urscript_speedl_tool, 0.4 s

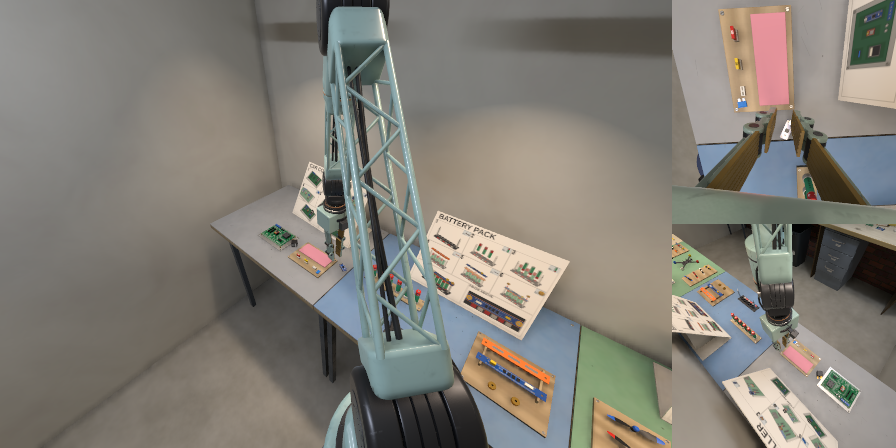R -4 759 773, -1 100 2, 78 0 62, 28. Base. Camera 833, 0 61 79, 100 0 0

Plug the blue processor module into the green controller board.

speedl(in_tool([-0.087, 0.028, 0.056, 0.01, -0.01, 0.56]), a=5)
rq_move(215)
set_base([0.000, 0.000, 0.000])
